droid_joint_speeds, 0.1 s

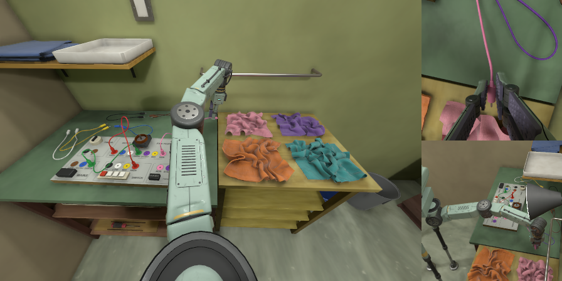R joints -4 102 94 39 -92 -102 55, 892 -150 73, 0 16 -99, 100 1 0, 13. Torso joints 559. Base. Camera 237 -15 513, 72 -13 -69, -18 -98 0

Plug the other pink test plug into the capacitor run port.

[-0.04, 0.33, 0.63, 0.82, 0.15, 0.00, 0.26, 0.90, -0.002, 0.000, 0.000, 0.00]
